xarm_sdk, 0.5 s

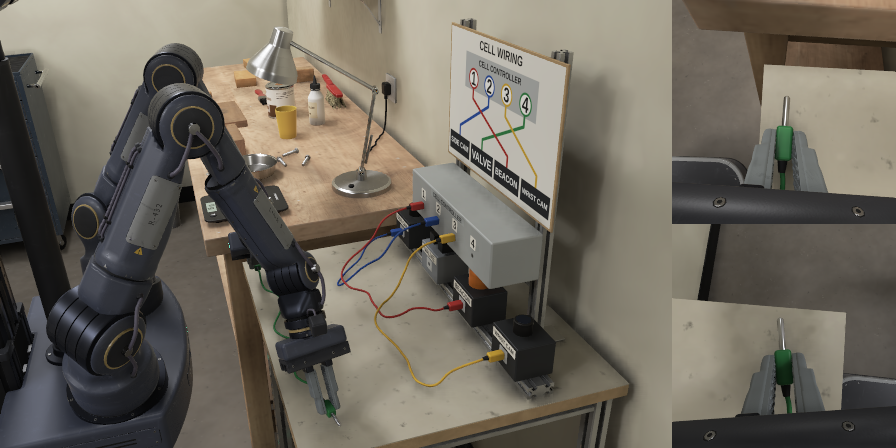R 391 -256 48, 9 -46 -88, -98 -18 -1, 14. L 352 250 51, 3 56 -83, 100 -4 1, 14. Base. Camera 225 -1081 801, 21 87 -45, 96 -26 -5
right.set_servo_cartesian([391.4, -255.9, 47.9, -179.4, -28.1, -79.7])
right.set_gripper_position(108)
left.set_servo_cartesian([352.1, 250.5, 50.8, 179.3, -34.3, 88.0])
left.set_gripper_position(108)
base.move(0.0, 0.0, 0.0)

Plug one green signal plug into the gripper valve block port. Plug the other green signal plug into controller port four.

right.set_servo_cartesian([386.8, -234.7, 106.0, -178.8, -27.7, -59.7])
right.set_gripper_position(0)
left.set_servo_cartesian([354.5, 230.9, 98.1, 177.9, -33.6, 67.4])
left.set_gripper_position(0)
base.move(0.1, 0.0, 0.0)
